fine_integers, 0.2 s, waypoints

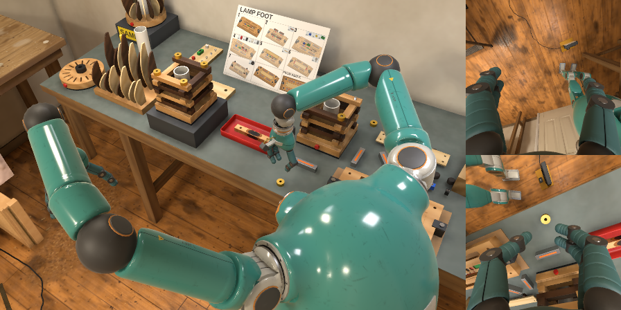R 391 -123 114, -1 -1 -100, 100 8 -1, 36, tips 0 -27 145, 12 26 146, -12 26 147. L 401 457 358, 0 -1 -100, 0 -100 1, 126, tips 0 75 145, 12 -74 147, -12 -74 147. Base. Camera -316 449 1112, 60 -34 -73, -53 -84 -5
39061,-12343,11376,-21252,-23093,158,3621,0,-2719,14526,1151,2639,14646,-1151,2586,14657,40120,45698,35840,31352,20,62,12610,0,7514,14544,1152,-7408,14653,-1152,-7408,14653,0,0,0

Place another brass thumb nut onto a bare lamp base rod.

38966,-12296,7147,-18108,-25655,165,3622,0,-2729,14523,1152,2648,14641,-1152,2567,14648,40094,45736,35825,31351,25,55,12610,0,7514,14545,1152,-7408,14653,-1151,-7408,14653,-11,10,-2
